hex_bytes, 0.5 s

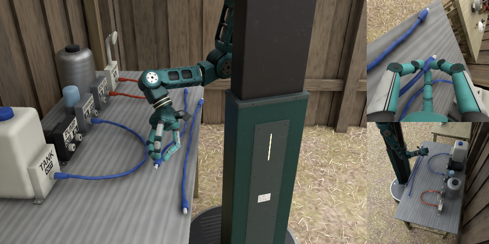R -92 613 876, -15 68 -72, -92 -37 -15, 16, tips 0 -18 151, 12 7 150, -15 8 151. Base. Camera 686, -1 49 87, 100 3 0

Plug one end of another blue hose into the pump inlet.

5E5A9475150866BAF2FEE8008137F680A7F480D7FF7F4800800800800
